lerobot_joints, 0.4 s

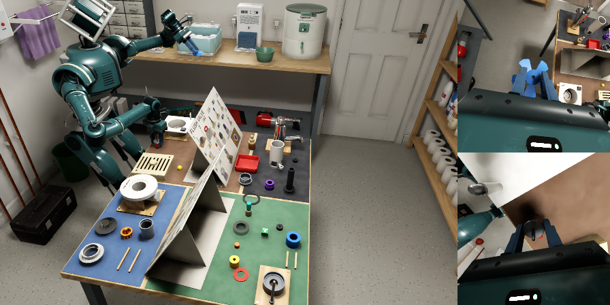R joints 61 46 -73 115 -109 95 -10, 392 -173 30, -1 0 -100, 97 -24 -1, 39. L joints 88 53 -48 116 -109 102 49, 489 244 358, 65 -4 -75, -6 -100 1, 28. Torso joints 376. Base. Camera 1012 -1460 957, -16 80 -58, 98 20 0
{"right_j1.pos": 60.8, "right_j2.pos": 45.8, "right_j3.pos": -72.9, "right_j4.pos": 115.3, "right_j5.pos": -109.5, "right_j6.pos": 94.5, "right_j7.pos": -10.2, "right_grip.pos": 36, "left_j1.pos": 87.7, "left_j2.pos": 53.4, "left_j3.pos": -48.4, "left_j4.pos": 116.4, "left_j5.pos": -108.6, "left_j6.pos": 102.4, "left_j7.pos": 49.4, "left_grip.pos": 25, "t1.pos": 376.0, "forward.pos": 0.0, "left.pos": 0.0, "turn_left.pos": 0.0}

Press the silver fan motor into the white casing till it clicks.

{"right_j1.pos": 62.0, "right_j2.pos": 46.0, "right_j3.pos": -72.1, "right_j4.pos": 116.3, "right_j5.pos": -108.4, "right_j6.pos": 95.7, "right_j7.pos": -10.0, "right_grip.pos": 0, "left_j1.pos": 87.7, "left_j2.pos": 53.4, "left_j3.pos": -48.3, "left_j4.pos": 116.4, "left_j5.pos": -108.6, "left_j6.pos": 102.4, "left_j7.pos": 49.4, "left_grip.pos": 0, "t1.pos": 376.0, "forward.pos": 0.0, "left.pos": 0.2, "turn_left.pos": 0.0}
